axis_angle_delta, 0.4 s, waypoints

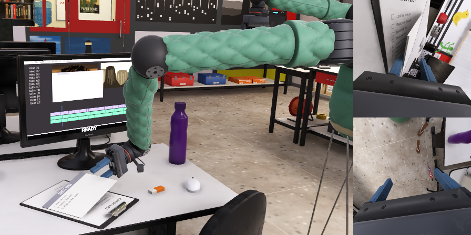R 702 58 1245, 0 0 -100, 0 100 0, 110. L 493 842 804, -30 89 -34, -23 28 93, 42. Camera -815 1244 1377, 85 -46 -25, -46 -89 5

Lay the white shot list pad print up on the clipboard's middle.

right position: 0.0 0.0 0.0; rotation: -0.81 -0.10 -0.58 0.1
left position: 0.5 -0.5 -1.8; rotation: -0.79 -0.61 0.00 16.7; gripper: 5.7
